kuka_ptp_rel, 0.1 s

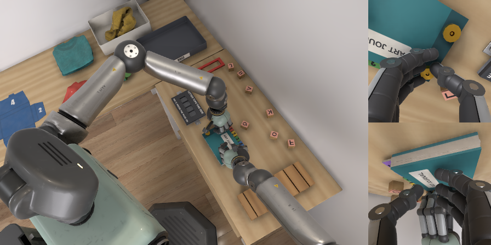R joints 80 45 -114 117 -19 -24 -6, 506 -37 855, 39 55 -74, -82 57 -2, 16, tips 0 -18 145, 23 16 147, 0 16 146, -23 16 147. L joints 95 12 -120 83 -62 9 74, 555 70 840, 0 1 -100, -5 100 1, 4, tips 0 9 144, 23 2 142, 0 -13 146, -23 -12 146. Torso joints 747. Base. Camera 191 -289 1892, 24 41 -88, 68 -72 -15

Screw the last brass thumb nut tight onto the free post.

R: PTP_REL {A1 0.08, A2 0.01, A3 0.04, A4 0.06, A5 -0.11, A6 0.00, A7 0.10}
L: PTP_REL {A1 0.97, A2 -0.36, A3 -1.56, A4 0.34, A5 1.32, A6 0.87, A7 -9.23}
L: GRIP(0.0)
